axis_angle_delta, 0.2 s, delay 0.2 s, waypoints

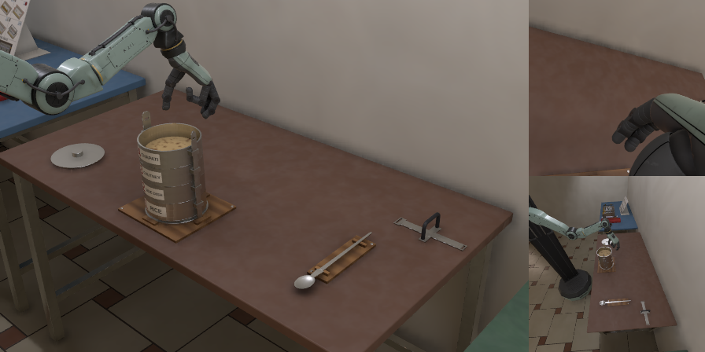R 524 539 260, -28 -9 -96, 91 30 -29, 87, tips 19 5 149, 30 110 150, 8 112 150, -13 48 80. Base. Camera 903 -1129 999, -9 87 -49, 100 9 -2

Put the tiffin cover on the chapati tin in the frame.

position: -5.5 3.0 -2.5; rotation: 0.25 -0.58 0.77 3.2; gripper: 6.8; thumb: 0.0 1.1 0.0; index: 0.0 -1.0 0.0; middle: 0.0 -1.1 0.0; ring: 0.0 0.0 0.0
base: 0.0 0.0 0.0
